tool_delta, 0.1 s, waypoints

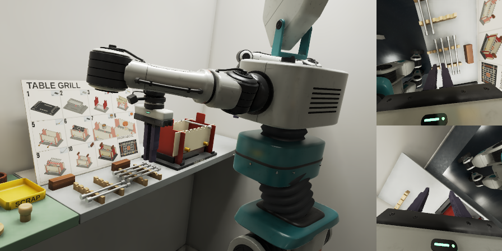R 245 214 1348, 0 100 1, -7 1 -100, 66. L -89 323 926, 1 100 0, -79 1 61, 14. Base. Camera 397, 2 21 98, 99 -12 0

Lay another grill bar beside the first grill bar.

R500500501500498500500 L511500510499501494500 B500500499
